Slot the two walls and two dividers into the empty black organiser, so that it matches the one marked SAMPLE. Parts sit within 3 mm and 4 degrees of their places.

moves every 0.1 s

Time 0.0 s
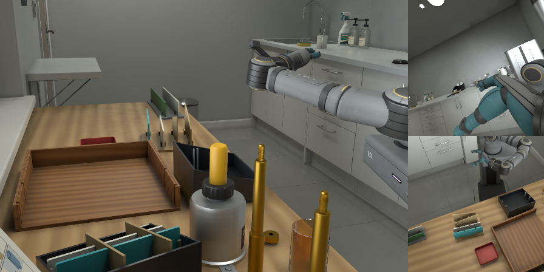C517 R560533536512522597593462497081t513490603i518589604m503590605e593547445

R500500501
B503498502
B510493508
B521486515
B531479522
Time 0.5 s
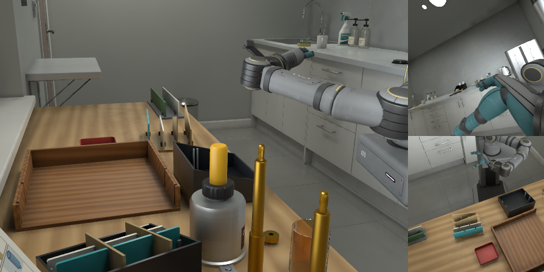C517 R553533537509522597593463500081t513490603i518589604m503590605e590547446

B540473529
B548468534
B553465538
B556463540
B556463540
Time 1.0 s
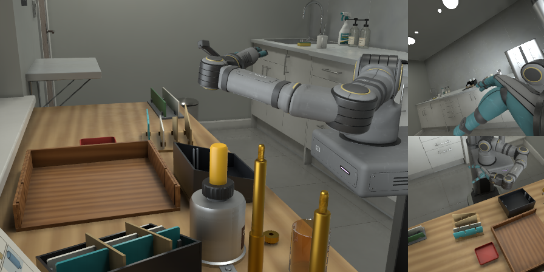C517 R522533541496522597592463512081t513490603i518589604m503590605e571547455

B555465539
B550467536
B544471532
B536476526
B526482519
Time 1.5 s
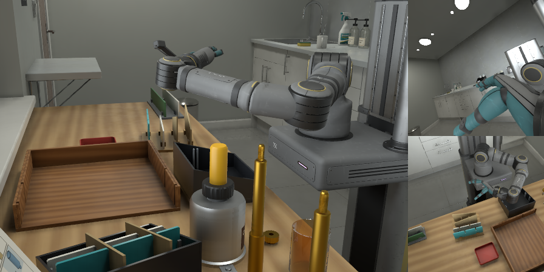C517 R493533541485522596590462522081t513490603i518589604m503590605e551547461

B515489511
hold
hold
hold
hold
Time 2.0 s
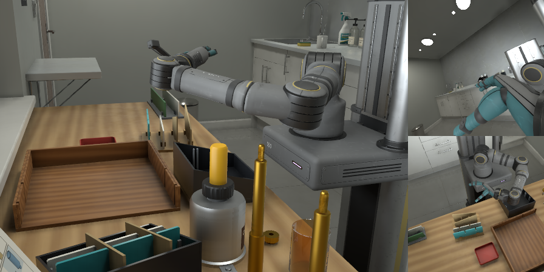C517 R491533540484522596590462524081t513490603i518589604m503590605e548547462

hold
R497497502501497495500t500504501i500496501m500496500
R495495503501494489500t500510501i500490501m500490500
R492491505502489481500t500511501i500488501m500488500
R489488506503486475500t500513500i500488500m500488500
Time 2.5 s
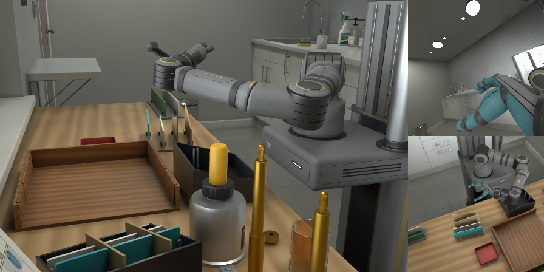C517 R490532541481523595584454528070t513498605i518579606m503581605e550547461

R487486507503483471500t500511500i500489500m500488500
R485486508504482469500t500511500i500489500m500488500
R485486508504481468500t500513500i500489500m500488500
R484487508504481467500t500512500i500489500m500488500
R484488508503481467500t500510500i500488500m500488500
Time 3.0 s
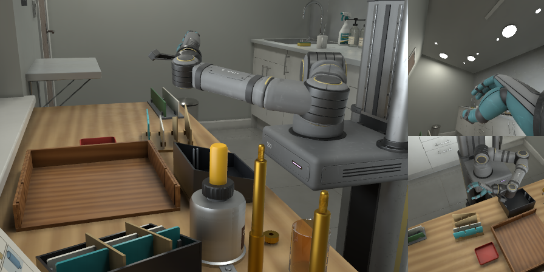C517 R483526544468530590543420542031t513517605i518561606m503561605e558544458

R483489509503481467500t500509500i500494500m500495500
R483491509502481468500t500503500i500495500m500495500
R484492509502481468500t500502500m500499500
R483495509501481467500t501508498i500492498m500496499
R483497509501481467500t500502500i500499500m500499500
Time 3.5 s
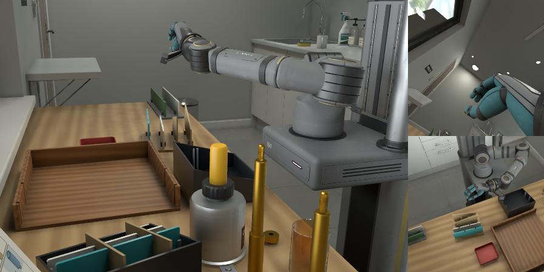C517 R476523547463544581491411545015t513526604i518551605m503554605e564534457

R483500509501481467500i500501500m500499500
R483502509501481468500
R483504509501481468500
R483506509501481468500
R483509509500480469500
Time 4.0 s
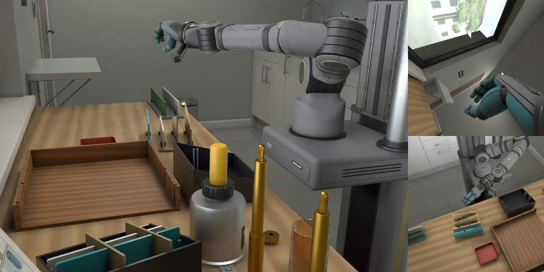C517 R470524549466558574446424536017t513525605i518554605m503554605e565516461

R482511510498478470500
R482514510496477471500
R482515509496477472500
R484516508496478475500
R486515507496480477500
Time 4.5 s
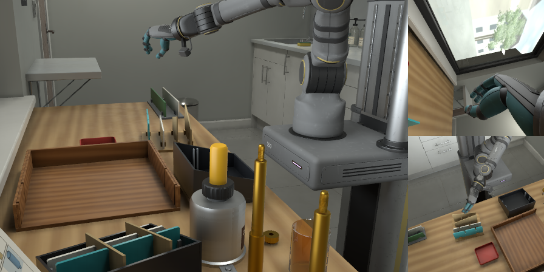C517 R462531553473575561411457513017t513525605i518554605m503554605e564488481

R488514507496481479500
R489514506496483480500
R491515506496484482500
R493517504496486483500
R493520503497487485500
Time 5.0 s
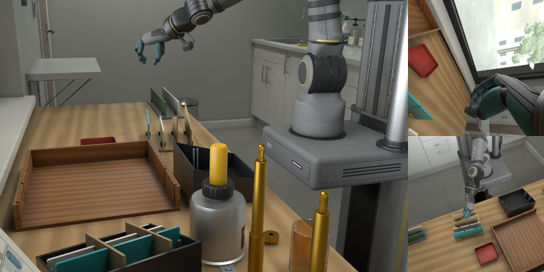C517 R459537554481584551402482493017t513525605i518554605m503554605e566474520

R493525502497489486500e488505551
R493535503498491490500
R494547502498493492500
R495557501499495494500
R497561500499496495500e474516532
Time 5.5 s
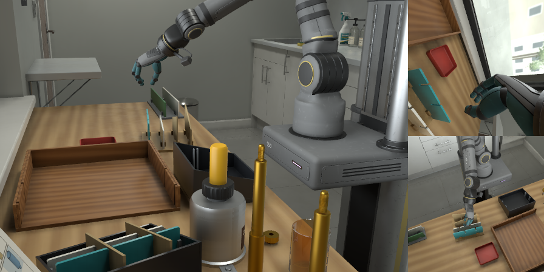C517 R457554555488587548402496483017t513525605i518554605m503554605e559477538

R498552500499496496500e478516528
R500540500499497497500e484515525
R500524500e491511518
R500512499e496507513
hold
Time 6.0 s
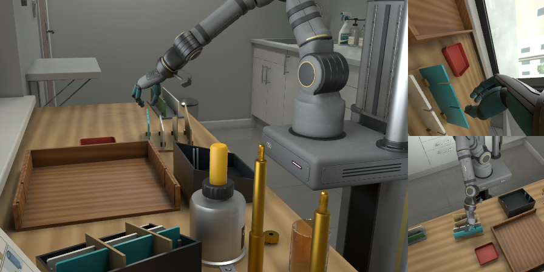C517 R457567555489588547402499480017t513525605i518554605m503554605e553483547

hold
hold
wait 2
R500508500501500500500
R500517499
R500524499
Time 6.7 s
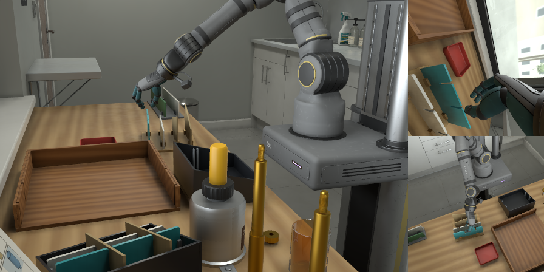C517 R457569555489588547402499480017t513525605i518554605m503554605e552484549

R500525499
R500524499
R500521499
R500514500
hold
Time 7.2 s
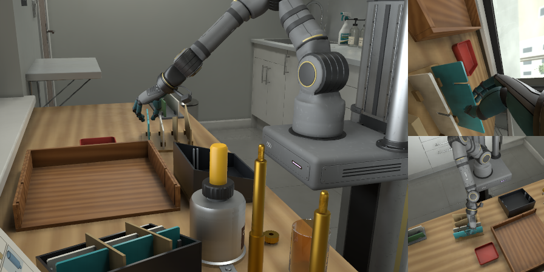C517 R457579555489587547402499480017t513525605i518554605m503554605e548488554

R500502500
hold
hold
Rt500506500i500495500m500495500
hold
Rt500506500i500494500m500495500
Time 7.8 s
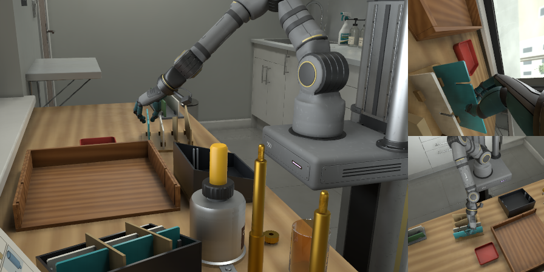C517 R457579555489587547402499480013t513527605i518552606m503552605e548489555

Rt500506500i500494500m500495500
Rt500505500i500494500m500495500
Rt500506500i500494500m500495500
Rt500503499i500497499m500499499
Rt500507497i499495498m500499499
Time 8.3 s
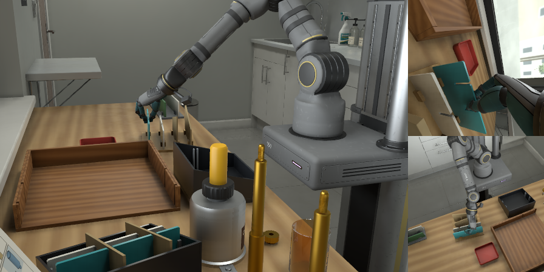C517 R457579555489587547402499480001t513532606i518545606m503546606e548489554

Rt501511495i499493497m500498498
Rt501513495i499492496m500497498
hold
hold
R499489500
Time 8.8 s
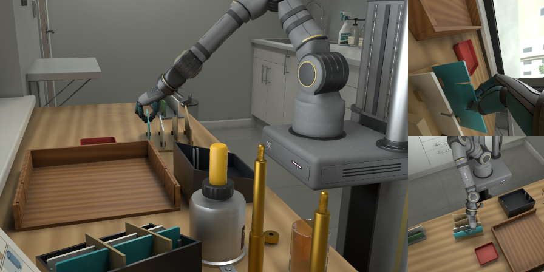C517 R457579555489587547402499480000t513533604i518545605m503546605e548489555

R499477499e509486483
R500461497
R501451493
R502446482
R504449471
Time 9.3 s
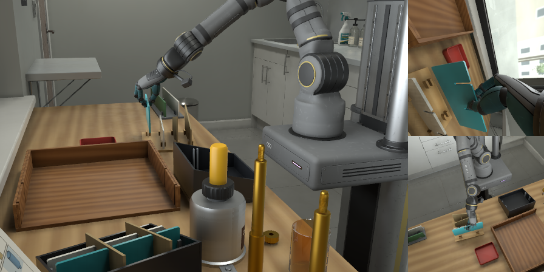C517 R457565553489587547402498480000t513534604i517545605m503546605e554481545

R507460456500499499500
R509473445500498499500
R510485437500497499500
R510493433500497500500e504493472
R512498433500497500500e502495475
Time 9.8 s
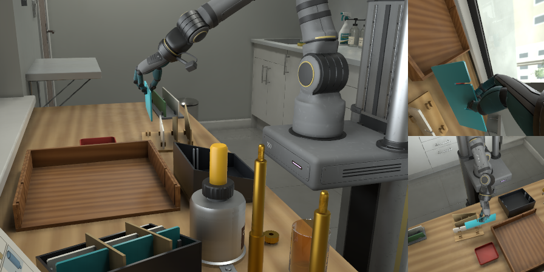C517 R461553531488587547403499477000t513534604i517545605m503546605e560476533

R515500433500497500500e502496478
R520500435499497500500e505497479
R525500436499497500500e508497478
R530500439499497500500e515496472
R535500442500497499500
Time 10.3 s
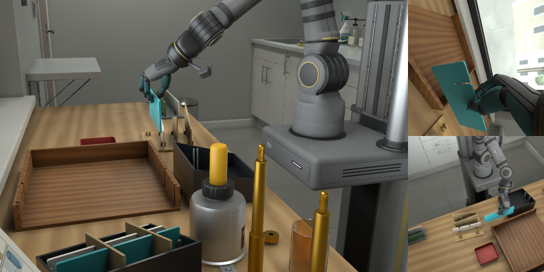C517 R469553505486588546404498473000t513534604i517545605m503546605e562474523

R540500446500497499500e539499451
R544500449500497499500e545503453
R546500450500497500500e545505464
R546500451499497500500e537506478
R545504454e528505486
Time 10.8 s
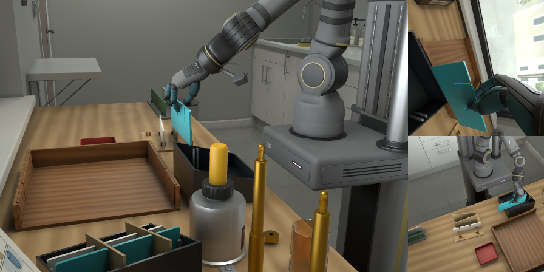C517 R487553483484587546405499469000t513534604i517545605m503546605e579475507

R541509458500498500500e520505489
R531515468e511504489
R519517480500499499500e505504489
R509514491e501503491
R503509496e500502495
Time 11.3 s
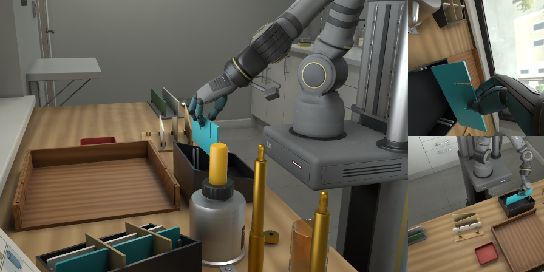C517 R499559470483587546406499467000t513534604i517545605m503546605e584477502

Re500501498
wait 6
R499499501
hold
hold
hold
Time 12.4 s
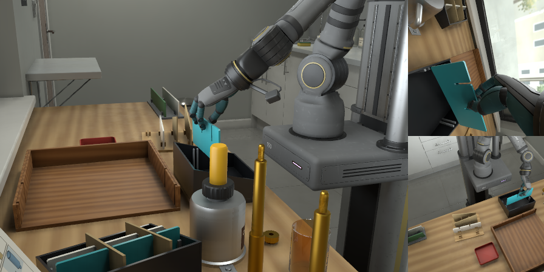C517 R499560470483588545406499467000t513534604i517545605m503546605e584477502

R499501502498501501500
R499502503497502502500
R499502503496503502500
R499502502496503502500
R499505502
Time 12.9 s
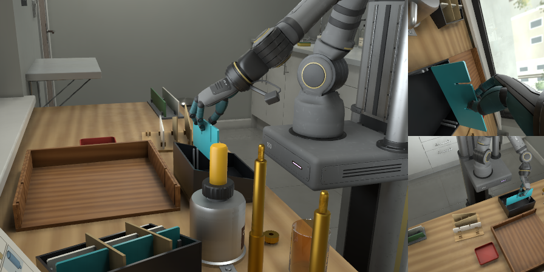C517 R499560471483589542405496470000t513534604i517545605m503546605e586478501

R499507502
R499507503
R498505503
R499505501503500501500
R500507498505500501500
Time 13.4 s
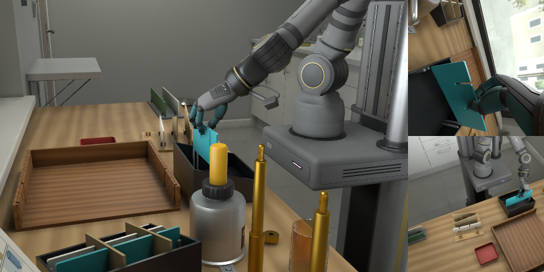C517 R499563471482589543405495470000t513534604i517545605m503546605e586479499

R500508497505500501500
R500508498
hold
hold
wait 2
R499499501
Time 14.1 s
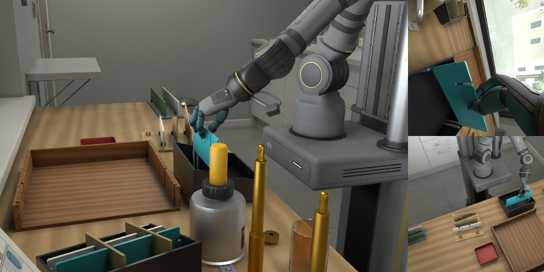C517 R499565470481587546405495470000t511534604i517545605m503546605e587481495

R499494501e497496507
R499491501e496495509
R499489501e497494510
Re498496507
R499495500
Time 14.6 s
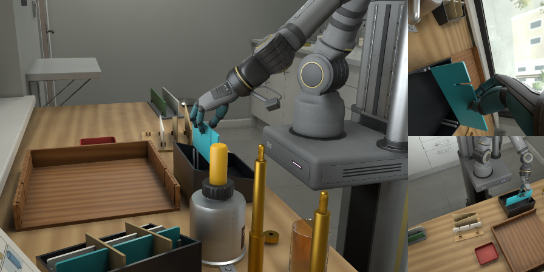C517 R499562470481587546405495470000t512534604i517545605m503546605e586479498

R499498500501500500500
hold
R499499501
hold
hold
hold
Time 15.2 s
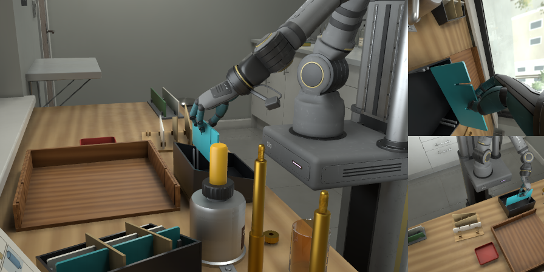C517 R499561470481586547405496470000t512534604i517545605m503546605e586479498

R500499500501500501500t503512496
R500499500502501501500
R500499499503501502500
R499500499503502501500
R499503499502501501500
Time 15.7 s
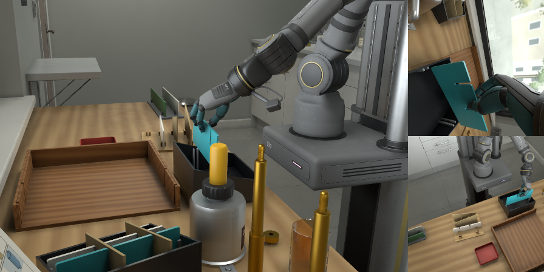C517 R499561470481585550404495471000t513534604i517545605m503546605e587480496

R499506500
R500506499
R500504499
R499505500497500499500
R499506503494500498500
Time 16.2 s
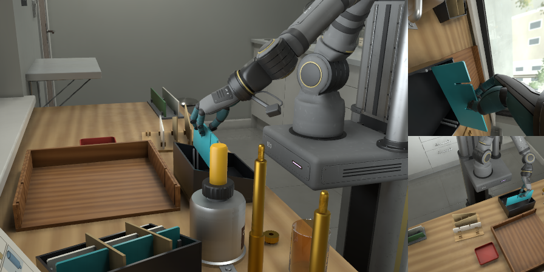C517 R500563469481585549404495472000t513534604i517545605m503546605e587481494

R498507504
R499506504
R499504502
R499504502
hold
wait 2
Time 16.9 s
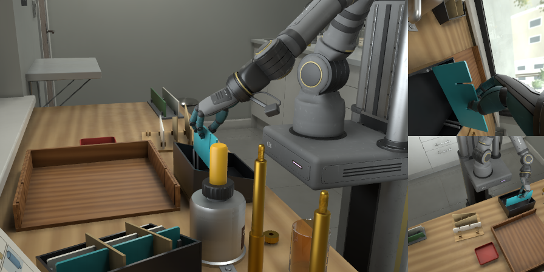C517 R499565470482587546404495472000t512534604i517545605m503546605e587480495

R499499502
R499494502
R499491502
R499490502
R499492501
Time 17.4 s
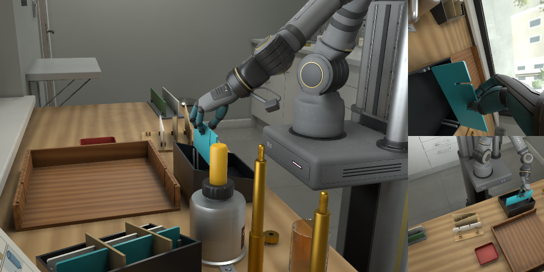C517 R499562470482587546404495472000t513534604i517545605m503546605e586479497

R499495500
R499497500
hold
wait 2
R500499500501499500500
R500499500503499500500
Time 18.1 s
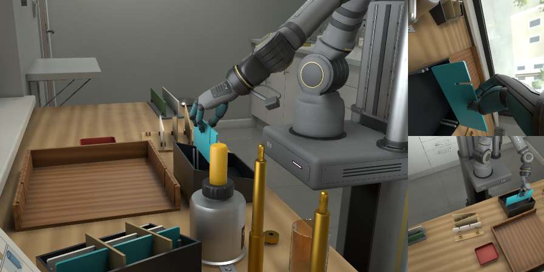C517 R499561470482587546404495472000t513534604i517545605m503546605e586479498

R500499499504499501500
R499499499505499501500
R499502499
R499506500
R500506499
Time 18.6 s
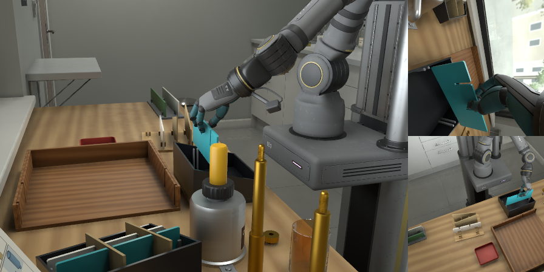C517 R499562470480584550405495470000t513534604i517545605m503546605e587480495

R500505498
R499505500497500499500
R499507503494500498500
R498507505494500498500
R499506504
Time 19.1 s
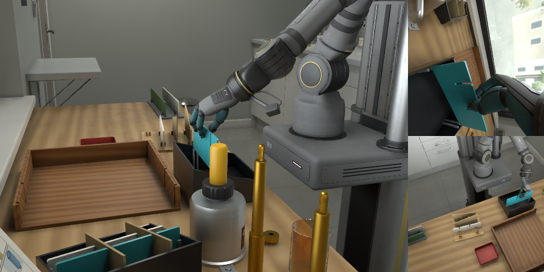C517 R499564470482587546405496470000t512534604i517545605m503546605e586480495

R499504502
hold
hold
hold
R499499501
R499494501
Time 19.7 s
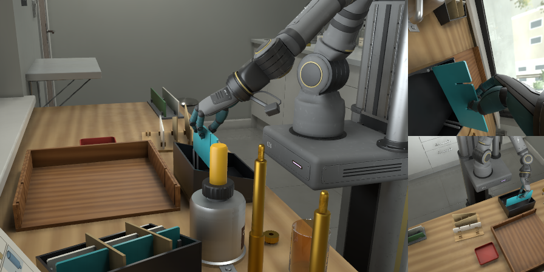C517 R499565470482587545405495470000t512534604i517545605m503546605e586480495

R499491502
R499490502
R499492501
R499495501
hold
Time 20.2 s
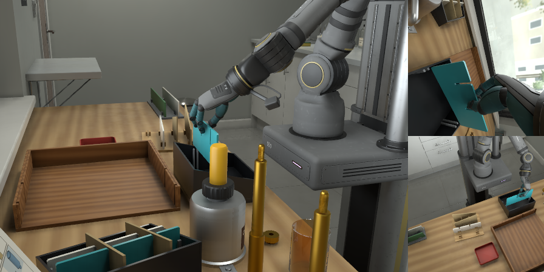C517 R499562470482587545405495470000t513534605i517545605m503546605e586479498

hold
hold
R500499500502500500500
R500499499503500501500
R500498499504500501500
R499499499504500501500
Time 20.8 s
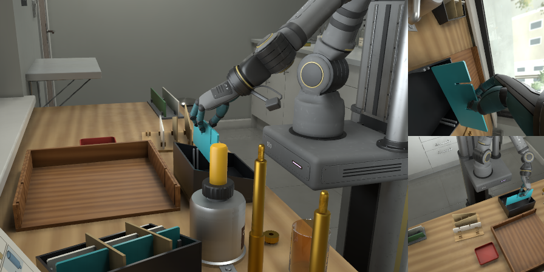C517 R500561470481586548405496470000t513534605i517545605m503546605e586479497

R499502500503500501500
R499506500
R500506499501500500500
R500505498
R499505500497500499500
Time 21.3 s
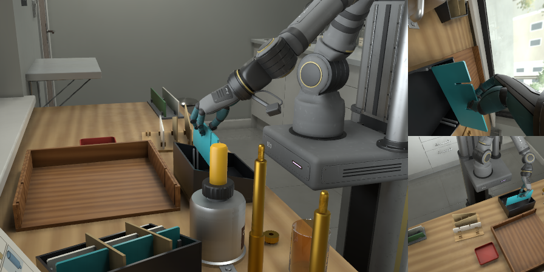C517 R500563470481584550405496470000t513534604i517545605m503546605e587480494

R499506503494499498500
R498507504494500498500
R499506503
R499504502
R499504502
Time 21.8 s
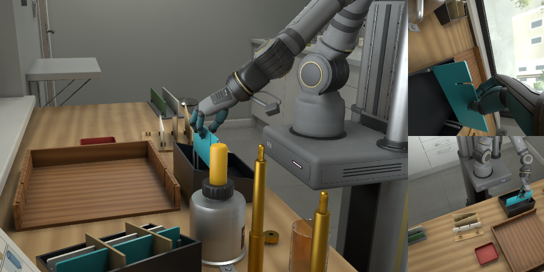C517 R499565470482587545405496470000t512534604i517545605m503546605e586480495

hold
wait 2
R499498502
R499494502
R499491502
R499490501
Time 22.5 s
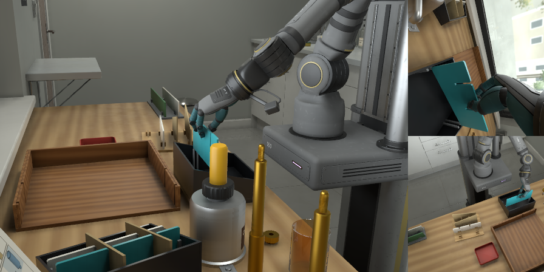C517 R499564470482587545405496470000t513534605i517545605m503546605e586479497

R500491501
Re498497507
hold
hold
hold
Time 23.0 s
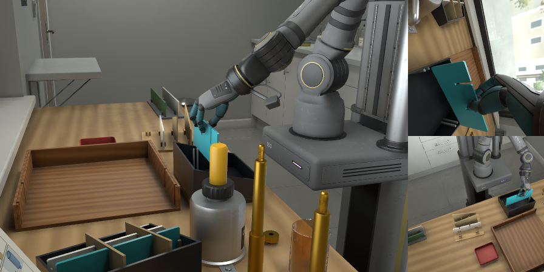C517 R499561470482587545405496470000t513534605i517545605m503546605e585478499

hold
R499499500501500501500
R499499500502500501500
R499499499503500501500
R499500499503500501500
R499500499503500501500
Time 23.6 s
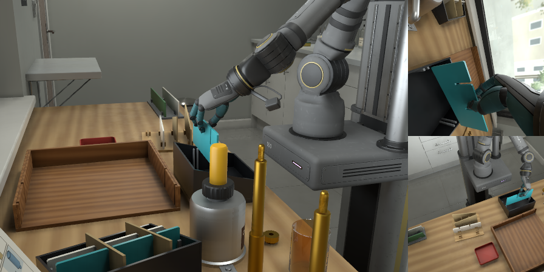C517 R499561470481586548405495470000t513534605i517545605m503546605e586479498

R499500500503500501500
R499503500
R499505501
R500506499
R500504498
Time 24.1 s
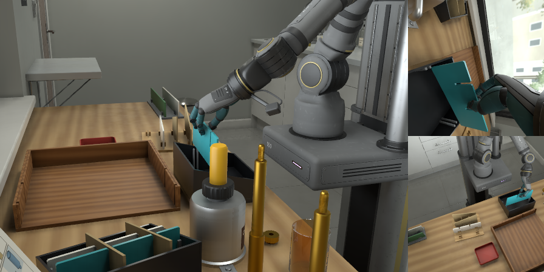C517 R499563470480584550405495470000t513534605i517545605m503546605e586480495

R500505500497500499500
R499506503494500498500
R498507505494500498500
R498506504
R499505502
